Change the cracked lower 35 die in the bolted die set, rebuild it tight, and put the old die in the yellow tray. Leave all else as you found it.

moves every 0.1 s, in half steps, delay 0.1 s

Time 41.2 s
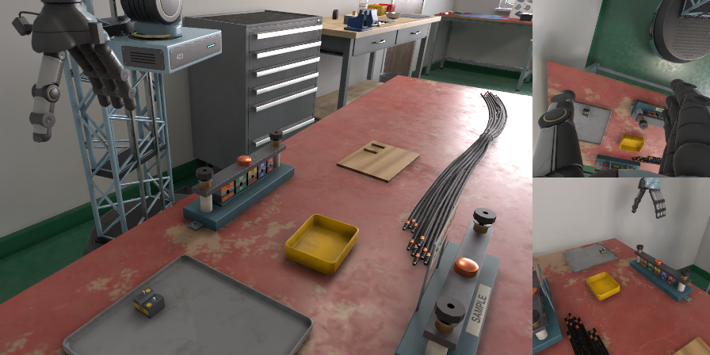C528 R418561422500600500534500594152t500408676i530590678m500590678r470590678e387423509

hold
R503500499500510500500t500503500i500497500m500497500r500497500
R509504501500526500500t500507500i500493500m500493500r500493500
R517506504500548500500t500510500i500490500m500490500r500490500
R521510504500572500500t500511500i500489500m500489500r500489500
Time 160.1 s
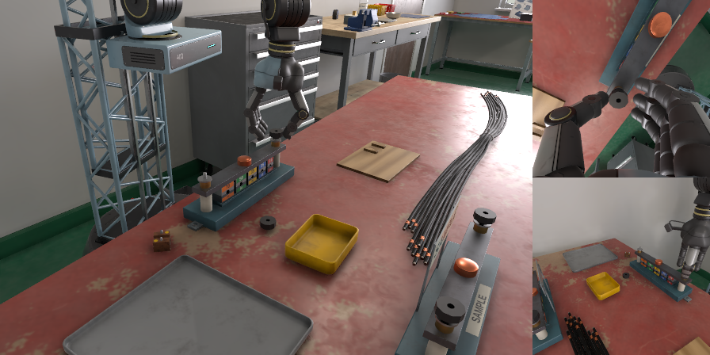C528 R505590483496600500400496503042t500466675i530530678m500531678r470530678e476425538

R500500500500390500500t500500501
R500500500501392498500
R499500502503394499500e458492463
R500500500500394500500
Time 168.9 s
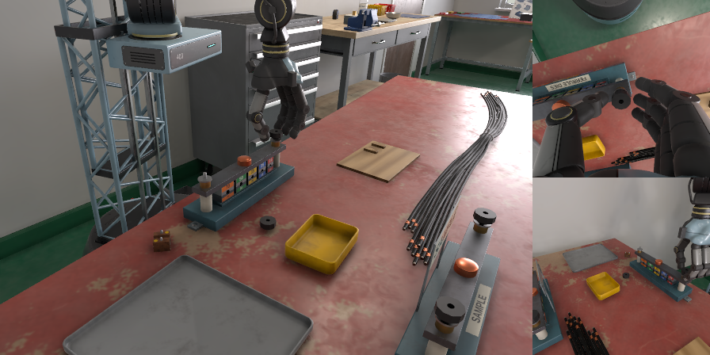C528 R505590483503600503573496568042t500466676i530531678m500531678r470532678e432431496

R500500500500404500500
R500502500500404500500t500501500i500499500m500499500
R500502500500406500500t500504500i500496500m500496500r500496500
R500500500500406500500t500505500i500495500m500495500r500495500e469540460
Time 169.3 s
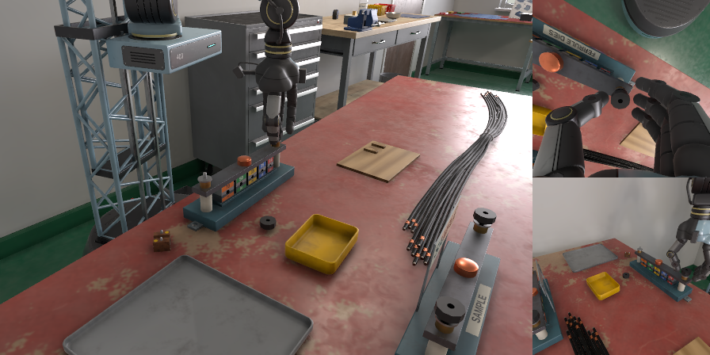C528 R505591483500600504509496600042t500466676i530531678m500531678r470532678e425439486

R502500501500404500500t500505500i500495500m500495500r500495500
R500500500500406500500t500505500i500495500m500495500r500495500
R500500500500410500500t500502500i500499500m500499500r500499500e478534471
R502500501500436500500t500508497i500497499m500497499r500497499
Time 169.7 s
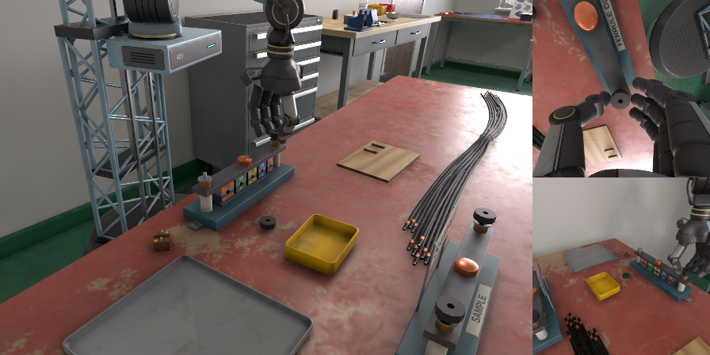C528 R505591483497600504441496580032t500471676i530526678m500526678r470526678e418447479

R502500501500472500500t500516494i500494498m500493498r500494498
Rt500520492i500491497m500491497r500492497
R499500504m500490497
R499500504500504500500t500517494i500495499m500488497r500495499
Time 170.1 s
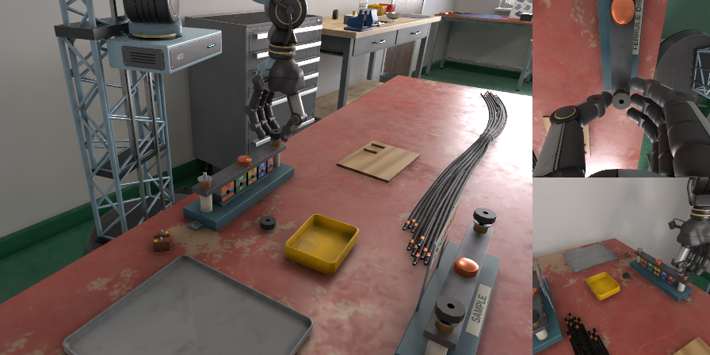C528 R505591482497600503420496559029t500474675i530520676m500526678r470521676e417451476

R498498506500530500500t500516495
R498498506500566500500t500514495i500499500r500499500e515474522
R498498506500588500500t500513496i500501500m500489497
R498498506500596500500t500511497i500502501m500490497r500502501
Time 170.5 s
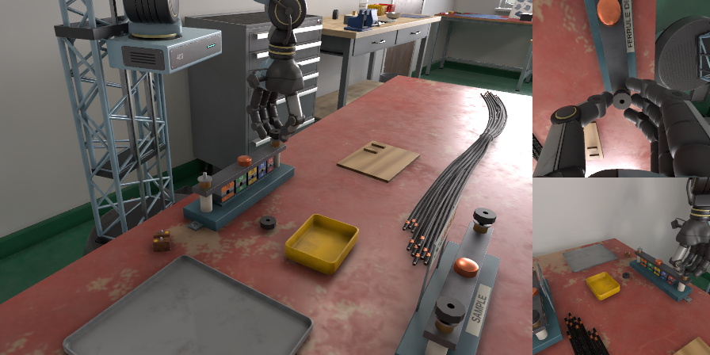C528 R505591482497600503436496576028t500475675i530516675m500526678r470516675e418448478

R500500507500600500500t500509497i500503501m500491497r500503501e527462535
R501500506501600498500t500509497m500492498
R501500506501600498500t500508498i500502501r500502501
R501500506500600500500m500493498
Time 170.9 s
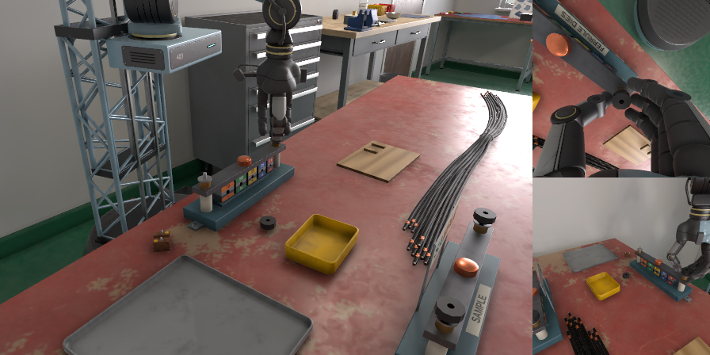C528 R505591482500600504502496600029t500474675i530518676m500526678r470519676e423440485

R502500504500598500500
R502500504500598500500i500501500r500501500e535468542
R501500503500600500500
R502500501500600500500t500508498i500501500r500501500
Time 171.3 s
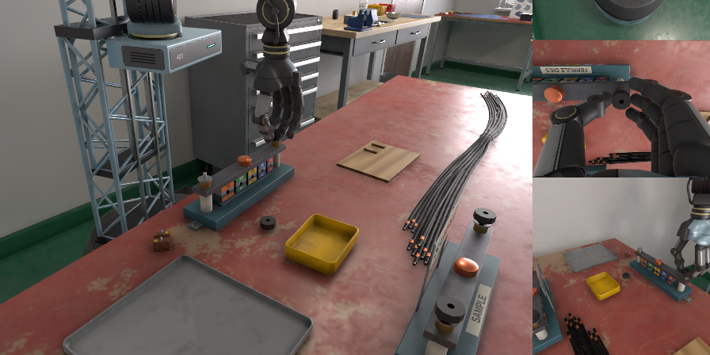C528 R505591483503600503568496573029t500473676i530519677m500525678r470520677e431433494

R502500501500600500500t500507498
R502500501498602499500
R502500501498602499500
R500500500500602500500t500508498i500499500m500492498r500499500
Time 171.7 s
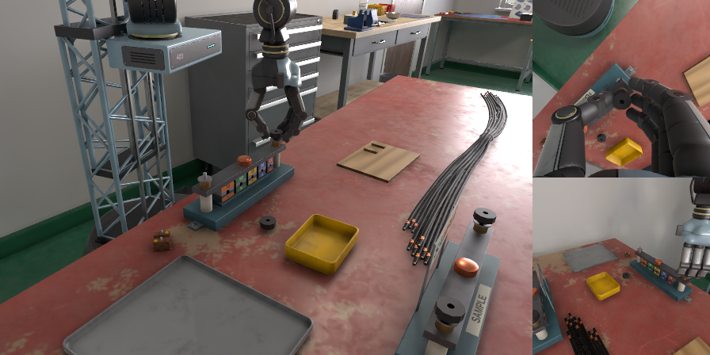C528 R505591483504600500600496507029t500474676i530520677m500526678r470521677e441427505

R501500498500602500500e541486539
R501500498498600499500
R499500497498600499500
R498500499500602500500t500506498i500501500r500501500
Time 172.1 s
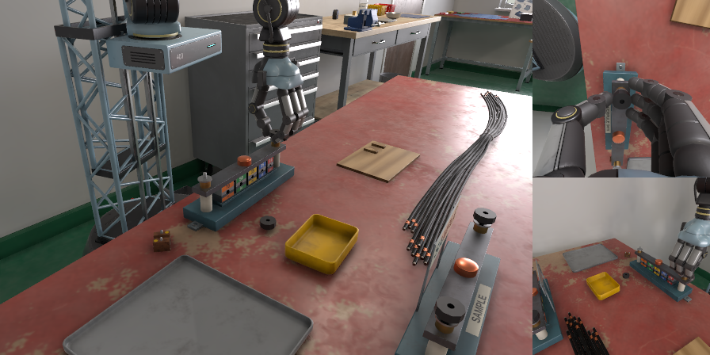C528 R505591483503600497576496436029t500474676i530519677m500527678r470520677e450423514

R497500498500604500500m500493498
R497500498499604502500t500505498
R498500499499604502500m500492498e541500536
R501500498499606502500t500506498
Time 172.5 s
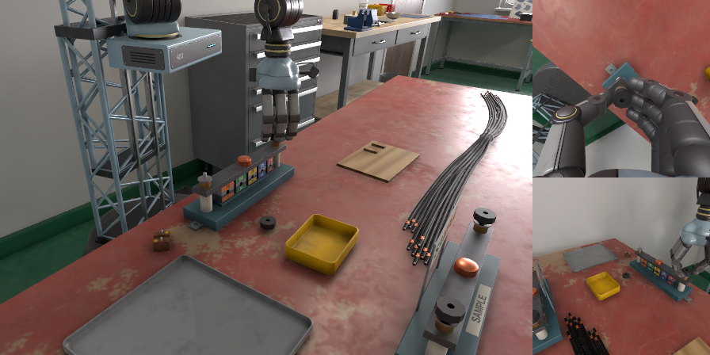C528 R505591483500600496508496400028t500475675i530520677m500526678r470521677e460422523

R499500497498608499500t500507498i500499500r500499500
R499500497498610499500t500509498
R498500499499610502500
R498500496499610502500e538508530
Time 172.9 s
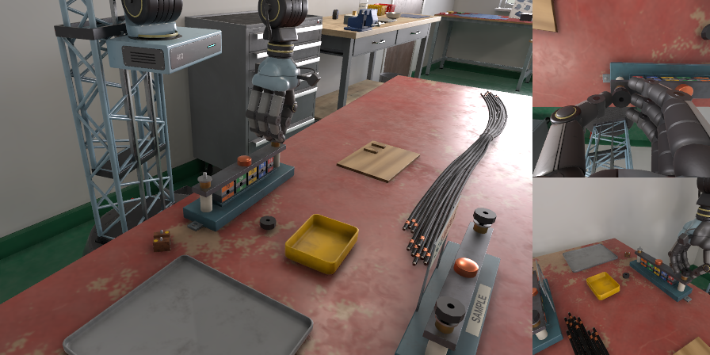C528 R505591483498600497433496426027t500474676i530520677m500524678r470520677e468423531

R497500498499610502500
R495502497499610502500t500506498m500496499
R495502497499610502500t500503499m500499500
R494502498497600501500t500501500m500501500
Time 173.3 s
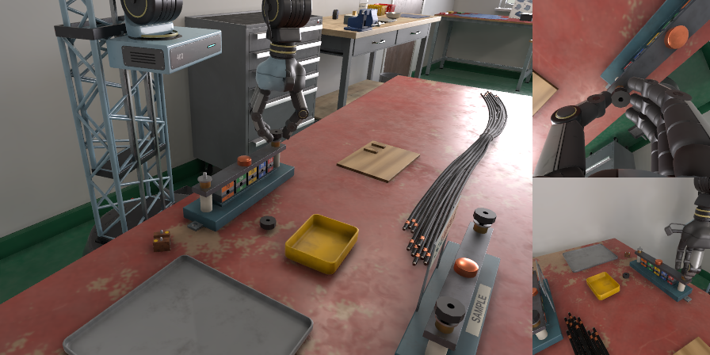C528 R506591483496600500400496500027t500473676i530519677m500523678r470520677e476425537

R494502498500526500500t500500499i500501500r500501500
R496502499502438501500i500502500m500502500r500502500e478494479
R496502499502394501500t500500499m500502500
R497502501500384500500t500499500i500504500m500504500r500504500
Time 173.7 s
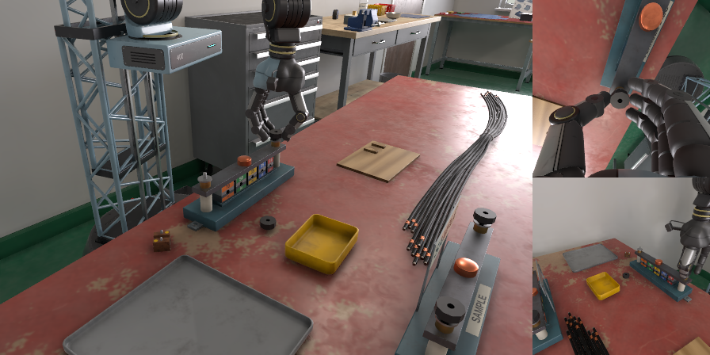C528 R505591483496600501402496520031t500470676i530520677m500525678r470520677e478426538

R498502503500384500500t500496500i500509501m500507500r500508501
R498500503502384501500t500495500i500509501m500505500r500509501
R499500502502386501500t500495500i500508501e460492467
R502500501500390500500t500499499m500501500
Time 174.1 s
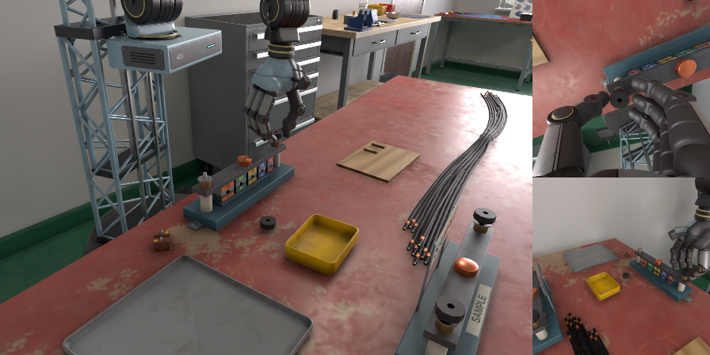C528 R505591483497600497421496439040t500467676i530527678m500530678r470527677e470424532

R500500500500394500500t500501500
R500500500500394500500r500501500
R500500500500394500500e454498458
R500500500502398501500
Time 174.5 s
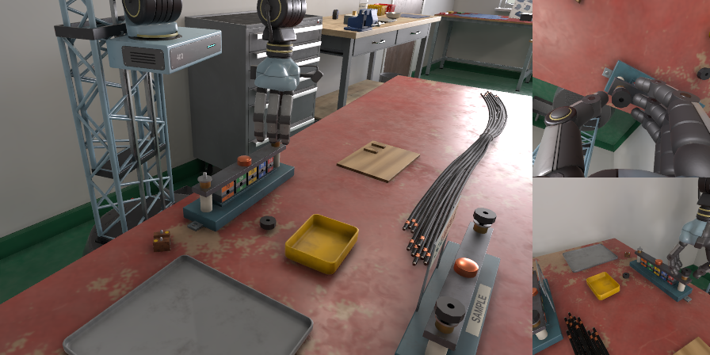C528 R505591483499600495492495400042t500466676i530531678m500531678r470530678e462423526

R500500500503400499500
R502500501503400499500
R500500500500398500500
R500500500500398500500
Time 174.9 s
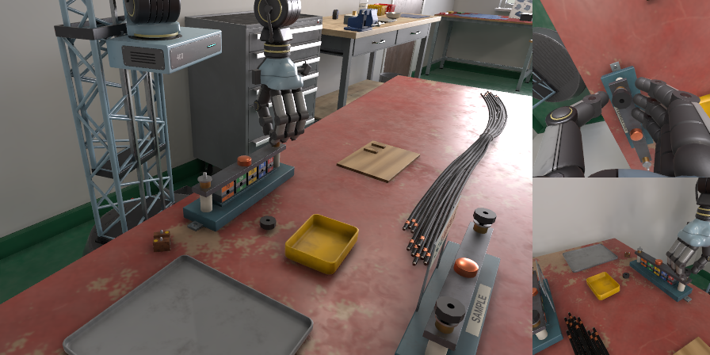C528 R505591483502600496564496423042t500466676i530531678m500531678r470531678e453423516

R500500500503400499500
R500500500503402499500
R500500500500402500500e451520451
R500500500500402500500
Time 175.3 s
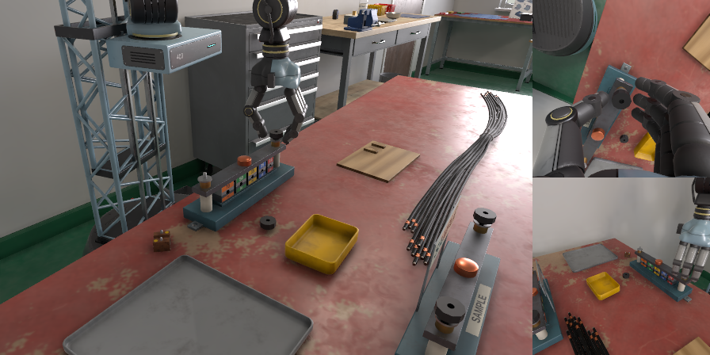C528 R505591483504600500599496489042t500466676i530531678m500531678r470531678e443426507

R500500500500404500500
R500500500500404500500
R502500501500404500500
R501500498500404500500
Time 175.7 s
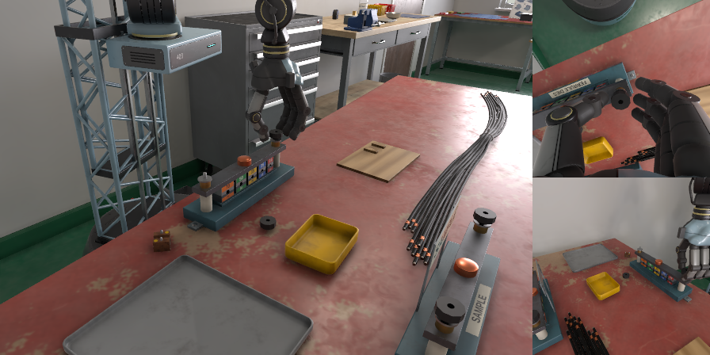C528 R505591483503600502580496560042t500466676i530531678m500531678r470531678e434431497

R498502499502404501500e458538451
R500500500502402501500t500502500i500499500m500499500
R500500500500402500500t500505500i500495500m500495500r500496500
R502500501500404500500t500505500e469538460
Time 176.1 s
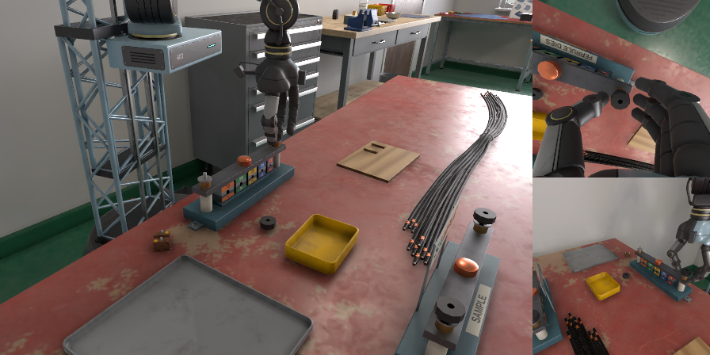C528 R505591483500600504519496598041t500467676i530531678m500531678r470531678e425438487

R502500501500406500500t500505500i500495500m500495500
R499500497500406500500t500501500i500495500m500495500r500496500
R502500501500418500500r500496501
R501500503500454500500t500499500e489520483
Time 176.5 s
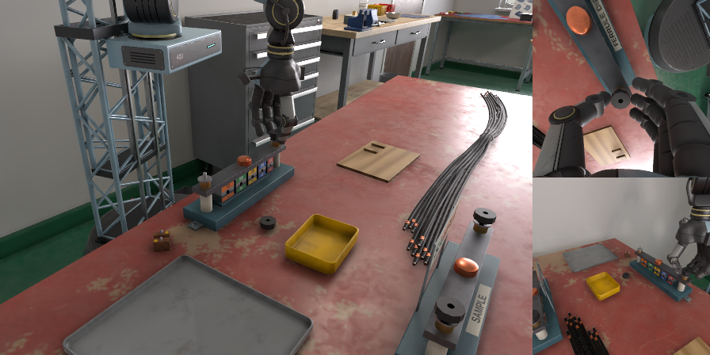C528 R505591482497600504449496586032t500471676i530525678m500526678r470527678e419446479

Rt500508498i500498499m500497499r500499499
Rt500517495i500494498m500493498r500495498
Rt500522492i500491497m500490497r500492497
R499500502500512500500t500517494i500494498m500492497r500495498
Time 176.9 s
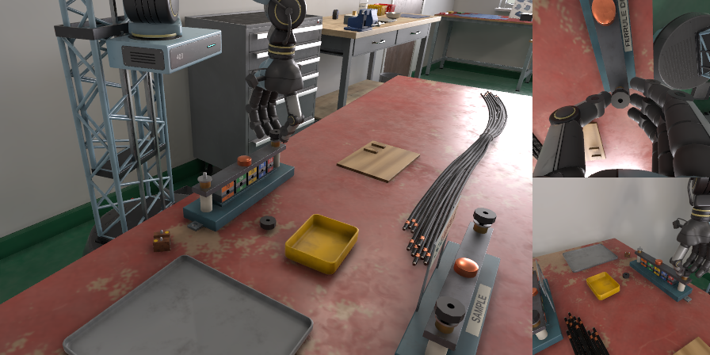C528 R505591483497600503432496573028t500473676i530522677m500524678r470523677e418449477

R498500503500548500500i500496499m500489497r500496499
R498500503500582500500t500511497i500500501m500492498r500500501
R498498503500596500500t500509497i500502501m500493498r500502501e521462533
R498498503501598498500t500508498i500503501m500494499r500503501
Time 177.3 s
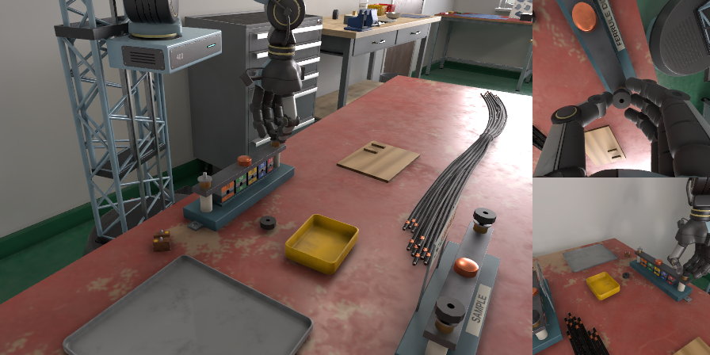C528 R505591482498600504459496591026t500475675i530516676m500524678r470518676e421445480

R498500503501598498500t500506499i500503501m500495499r500503501
R499500504500598500500t500505499i500503501r500503501
R499500504500598500500t500505499m500494499
R498500503500598500500t500505498m500496499r500502500e535468542
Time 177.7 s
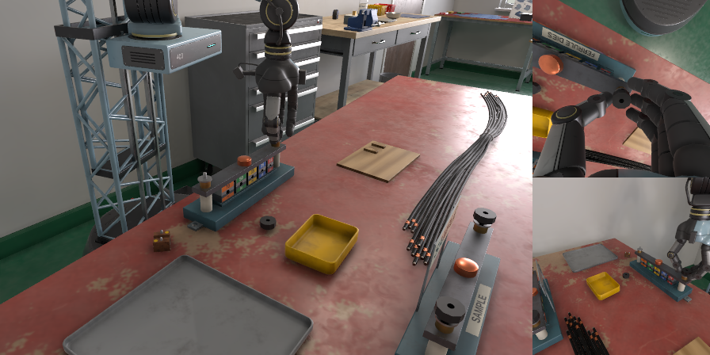C528 R505591482502600504530496595027t500474676i530519677m500524678r470521677e426437488

R498500503500600500500t500504499i500502500m500497499r500502500
R501500503500602500500t500503499
R501500503500602500500t500503499m500495499
R501500503501602498500t500506498i500499500m500494498r500499500
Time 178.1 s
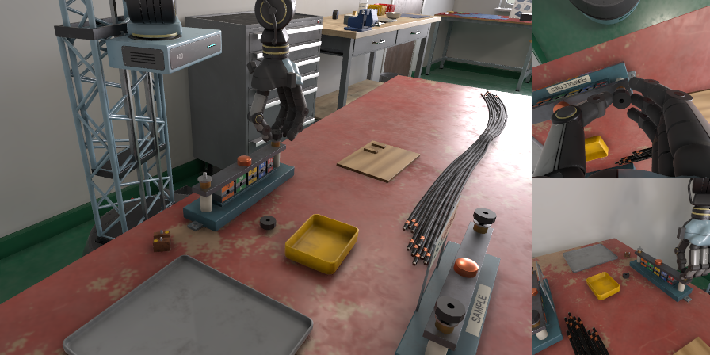C528 R505591482504600502587496549028t500474676i530521677m500525678r470523677e435430498

R499500502501602498500t500508498i500498500m500493499r500498500
R499500502500602500500e544482543
R501500503500600500500m500492498
R502500501500600500500t500505499m500494499
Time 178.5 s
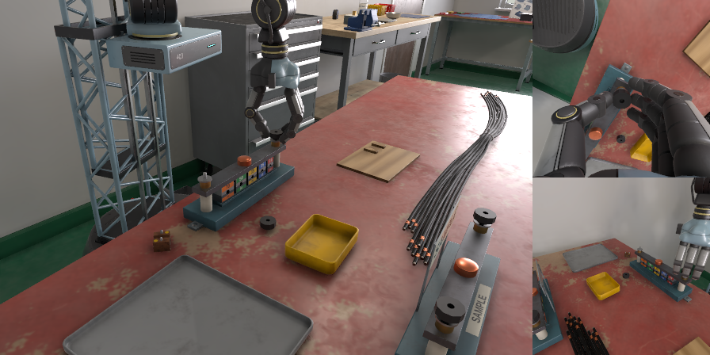C528 R505591483504600499597495476027t500475676i530520677m500525678r470522677e444425508

R500500500500602500500t500504499i500501500r500501500
R500500500499604502500t500503499m500495498
R500500500499604502500t500502500i500502501m500496499r500502501
R498502499500604500500e541498536
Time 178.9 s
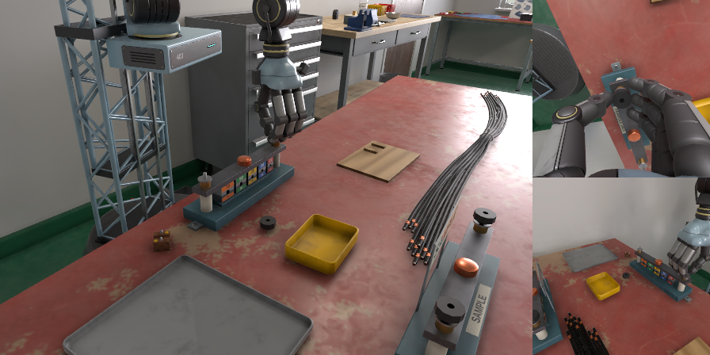C528 R505591483503600496552495415028t500475676i530520677m500525679r470522677e454423518

R498500499500604500500
R498500499499602502500t500502499i500501500r500501500
R500502500499604502500t500502499
R498502499498606499500m500497499e537504531
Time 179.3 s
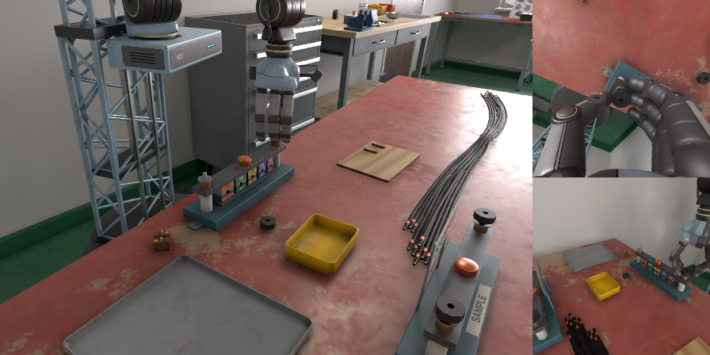C528 R505591483499600496476496403029t500473677i530521678m500525679r470523678e463423526

R498500499498608499500t500501500
R497500501499608502500t500501500m500499500
R498502499499592502500t500501500m500501500
R498502499499514502500t500501500i500501500m500502500r500501500e504502501
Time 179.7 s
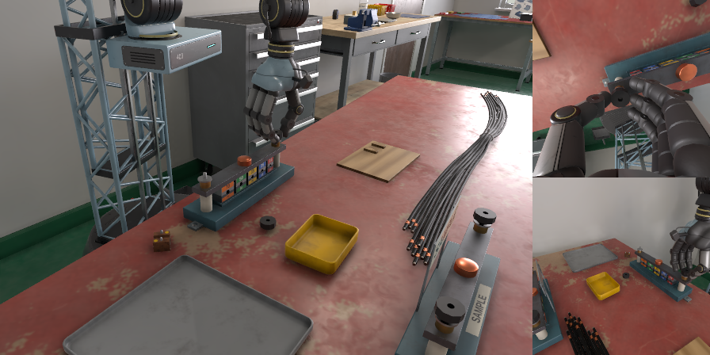C528 R505591483497600498413496451030t500471677i530522678m500524678r470524678e471424533

R498502499500432500500t500500499m500502500
R498502499500396500500i500502500m500503500r500502500
R499500502500388500500t500498499i500504500m500504500r500504500
R499500502502388501500t500495499i500509500m500507500r500507500
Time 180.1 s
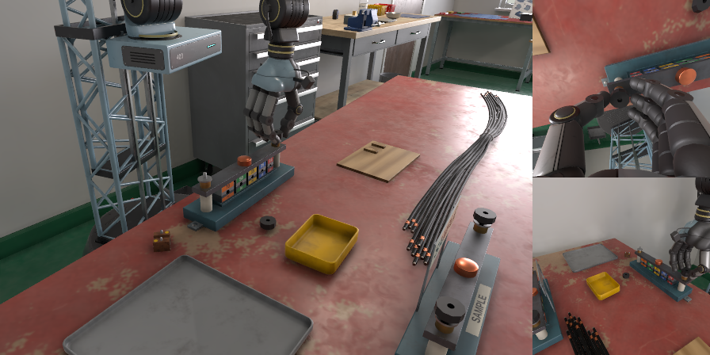C528 R505591483497600497428496430033t500470677i530523678m500527678r470525678e469423531

R500500500502390501500t500494500m500504500
R503500499500392500500t500497500
R502498501500396500500
R500498500501398498500e450502456
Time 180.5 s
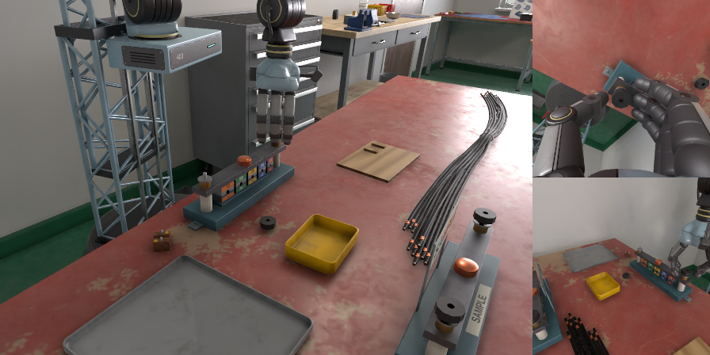C528 R505591483500600495503495400043t500466676i530531678m500532678r470531678e461423524

R500500500501398498500
R498500499502398501500
R500500500502398501500
R500500500501400498500
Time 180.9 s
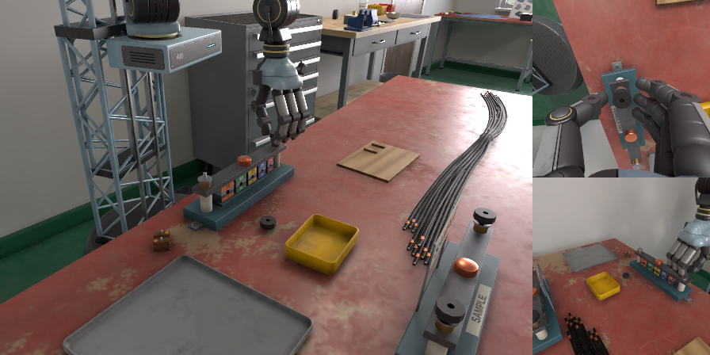C528 R505591483503600497573496432043t500466676i530532678m500532678r470532678e451423515

R500500500501400498500e448516452
R500500500500402500500
R500500500500404500500
R500500500500404500500e454526450
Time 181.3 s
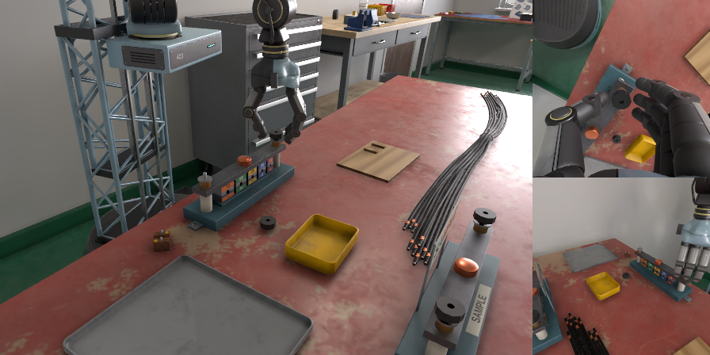C528 R505591483504600500600496501043t500466676i530532678m500532678r470532678e441427505

R500500500500402500500
R501500498500402500500
R502500501500404500500t500503500i500498500m500496500r500497500
R502502501500404500500t500505500i500495500m500494500r500495500
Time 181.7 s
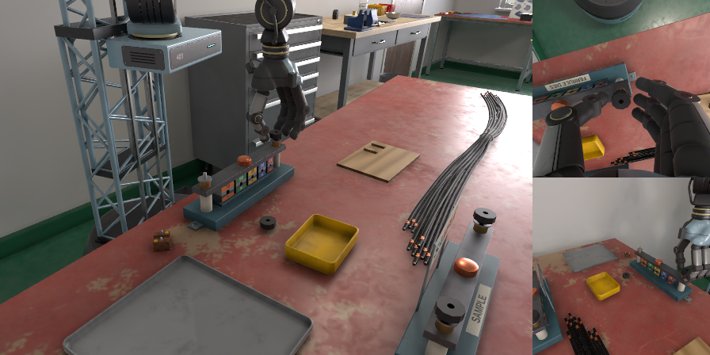C528 R505591483503600502573496569043t500466676i530532678m500532678r470532678e432432495

R500502500500402500500t500505500r500495500e461540453
R500500500500404500500t500505500i500495500m500494500r500495500
R500500500500406500500t500505500i500495500r500495500
R502500501500432500500t500503499i500499500m500498499r500498500
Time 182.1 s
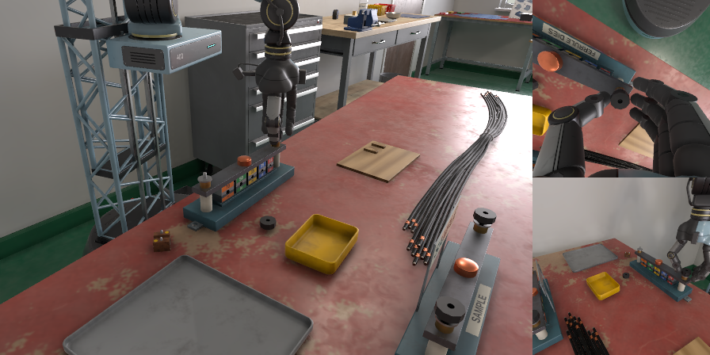C528 R505591483501600504508496600032t500470676i530527678m500526678r470527678e424440485

R502500501500470500500t500511497i500496499m500494498r500495499
Rt500518493i500493497m500491496r500492497
Rt500518493m500490497
Rt500517494i500494498m500489497r500494498
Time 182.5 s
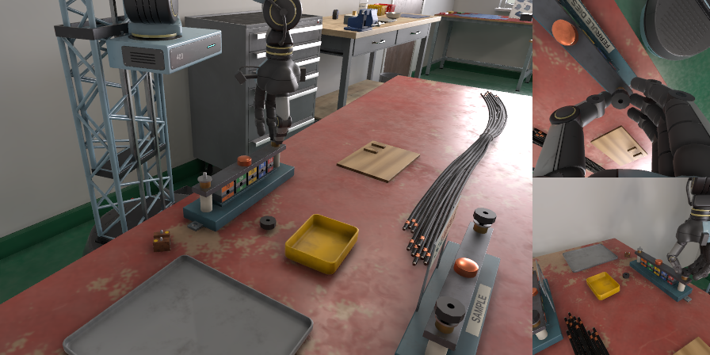C528 R505591483499600504476496597028t500473676i530522677m500524678r470521677e421443482

R501498503500526500500t500514495i500497500r500498500e506494506
R499498504500566500500t500513496i500499501m500489497
R499498504500592500500t500511497i500501501r500501501
R501498506500598500500t500510497m500490497r500502500
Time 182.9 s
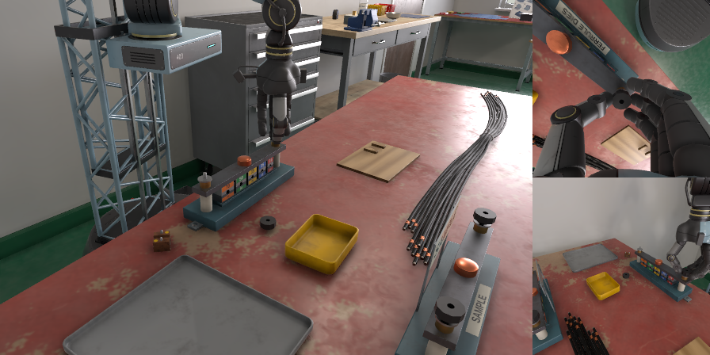C528 R505591482500600504498496600027t500475675i530517676m500525678r470516676e423441484

R501498503500600500500t500509498i500502501m500492498r500502501
R501500503500600500500t500508498i500503501r500503501e535468542
R501500503500600500500t500507498m500493498
R501500503500598500500t500506498i500502500
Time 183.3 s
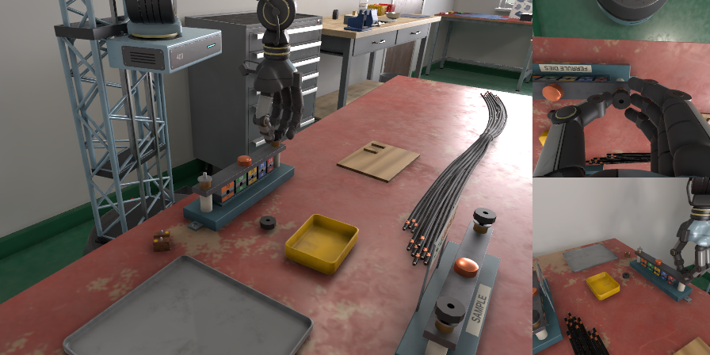C528 R505591483502600503566496575027t500474676i530519677m500524678r470519677e430434493

R502500501500598500500t500505498i500502500m500494499r500502500
R500500500500598500500
R500500500500600500500
R500500500500600500500t500507498i500499500m500492498r500499500
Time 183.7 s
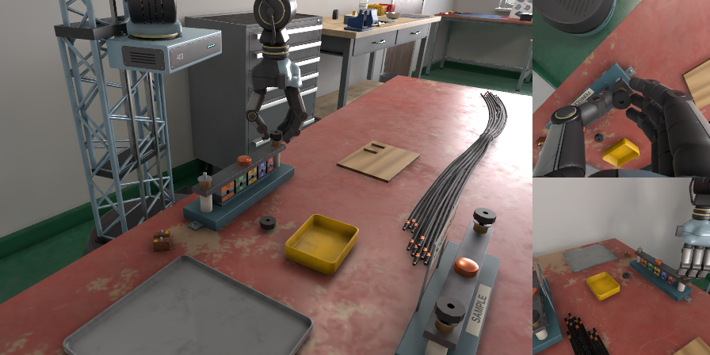C528 R505591483504600501599496511028t500474675i530521677m500525678r470521677e440428503

R500500500500600500500t500509498m500491498e544484543
R500500500500600500500i500498500
R498500499499600502500m500490498r500498500
R498500499499600502500t500507498m500491498r500499500
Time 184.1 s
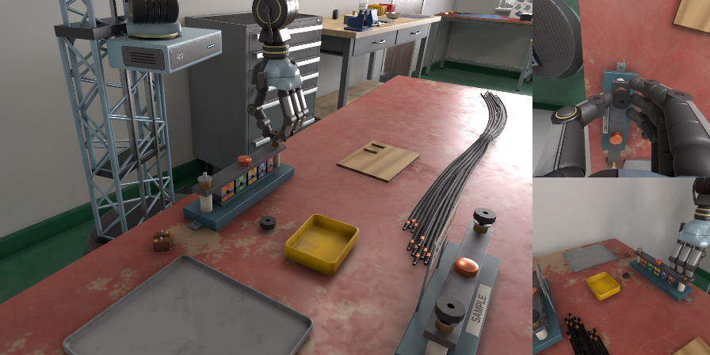C528 R505591483504600498579496439027t500475675i530520677m500525679r470520677e449424513

R498500499497602501500t500505498m500492498e541494539
R498500499499604502500t500503499i500502500m500493498r500502500
R498500499500604500500t500502500i500503501m500494499r500503501
R498500499500604500500t500501500m500495499
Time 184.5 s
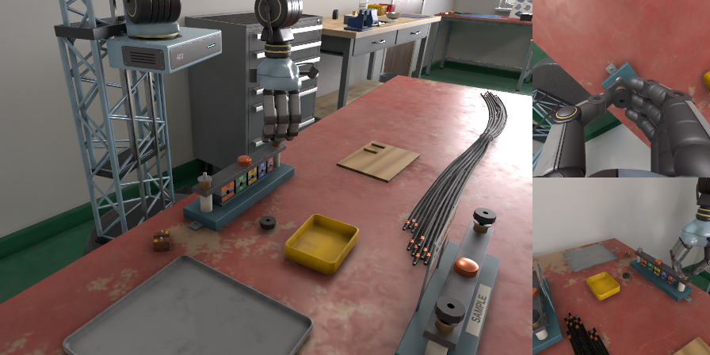C528 R505591483501600496514496401027t500475676i530520677m500525679r470519677e458423521

R498500499499606502500t500503499m500494498
R498502499499606502500t500503499m500495498
R500502500497608501500
R498500499497610501500t500504499m500496499e538508530
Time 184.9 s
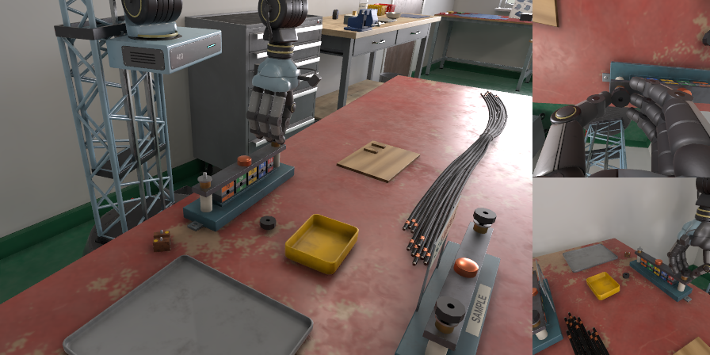C528 R505591483497600497438496421028t500473676i530522678m500523678r470522678e467423529

R498500499499610502500t500506499i500499500m500496499r500499500
R497502498499610502500t500503499m500498499
R497502498499610502500t500501500i500501500m500501500r500501500
R497502498500568500500t500500499
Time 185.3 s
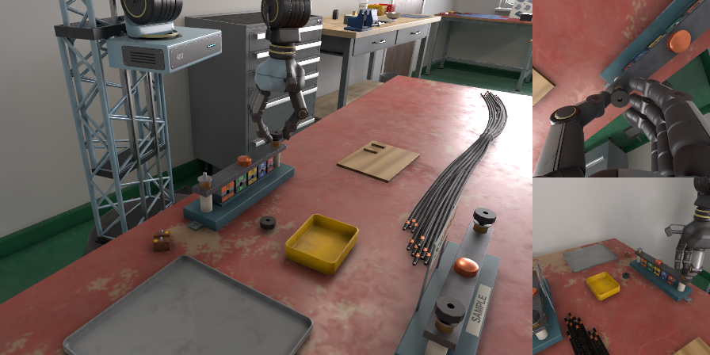C528 R505591483496600500400496494028t500472676i530522678m500523678r470521678e475425536

R498502496500480500500i500502500m500502500r500502500
R497502498499412502500t500499500i500502500m500502500r500502500
R499500502500388500500i500502500m500502500r500502500e464490471
R499500504502386501500t500496500i500505500m500505500r500506500
